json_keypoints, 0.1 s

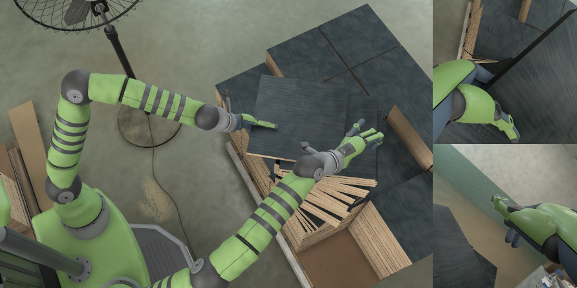R 932 -163 1221, 48 -9 -88, 88 13 46, 0, tips 73 112 91, 22 80 122, 5 84 130. L 765 72 1152, 82 -52 -24, -1 -43 90, 23, tips 15 -23 147, 23 -65 144, 6 -57 144. Camera 410 -478 2505, 11 39 -91, 90 -44 -8
{"right": {"points": [874.4, -152.3, 1325.5, 922.8, -164.1, 1215.9, 940.3, -161.4, 1225.2], "thumb": [73.3, 112.4, 91.3], "index": [22.5, 79.9, 121.6], "middle": [4.9, 83.6, 129.8]}, "left": {"points": [666.7, 133.5, 1181.1, 765.2, 62.3, 1171.1, 765.5, 80.9, 1132.6], "thumb": [14.9, -23.4, 146.6], "index": [23.0, -64.9, 144.1], "middle": [5.8, -57.2, 144.2]}}

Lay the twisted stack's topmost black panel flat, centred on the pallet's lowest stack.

{"right": {"points": [874.5, -152.0, 1325.4, 922.9, -163.8, 1215.8, 940.4, -161.1, 1225.1], "thumb": [73.3, 112.4, 90.9], "index": [22.7, 79.7, 120.8], "middle": [4.9, 83.7, 129.8]}, "left": {"points": [667.0, 133.4, 1182.1, 765.5, 65.2, 1166.2, 765.7, 78.1, 1139.5], "thumb": [14.9, -33.9, 146.6], "index": [22.0, -57.9, 142.1], "middle": [6.4, -52.2, 142.3]}}
